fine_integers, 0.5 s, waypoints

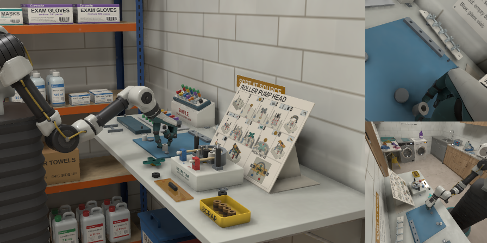R 547 -285 36, 0 0 -100, 100 -4 0, 11, tips 15 28 124, 15 65 126, 7 43 74, -10 40 66, -21 39 59. Base. Camera -451 -1739 554, 58 78 -24, 80 -60 0
54684,-28538,3561,-22618,-21780,-9,1065,1498,2828,12409,1547,6475,12554,667,4311,7403,-955,4041,6554,-2107,3933,5942,0,0,0

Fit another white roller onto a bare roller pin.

54686,-28506,3572,-22645,-21758,-36,0,1602,4118,12086,1736,5027,12134,667,4311,7103,-955,4041,6253,-2107,3933,5742,5,10,3
